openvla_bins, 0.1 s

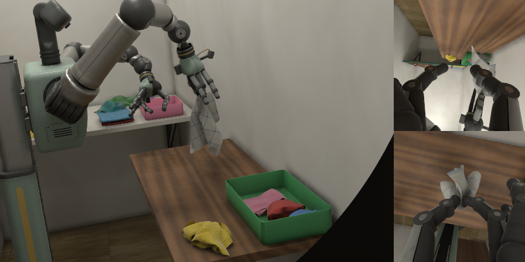R 12 -130 1891, 31 87 39, 47 22 -85, 0, tips 0 -7 145, 23 78 145, 0 11 146, -23 78 145. L -155 -87 2105, 29 78 -55, 95 -17 26, 34, tips 0 27 145, 23 -102 129, 0 -25 147, -23 -101 131. Base. Camera 686, -9 -96 -27

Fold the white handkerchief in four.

127 116 123 133 130 121 0 128 128 128 128 128 128 128 128 128 128 128 128 134 126 124 119 130 126 70 128 128 128 128 128 128 128 128 128 128 128 128 128 128 128
